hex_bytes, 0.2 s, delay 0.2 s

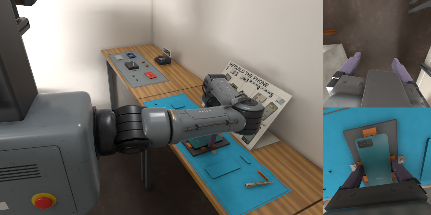R 227 719 847, 0 100 0, 43 0 -90, 83. L -365 800 838, 0 100 0, 98 0 19, 94. Base. Camera 1572, 2 55 84, 100 -3 0

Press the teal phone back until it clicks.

7FF7FF7E4800800800899800800800800800800000800800800
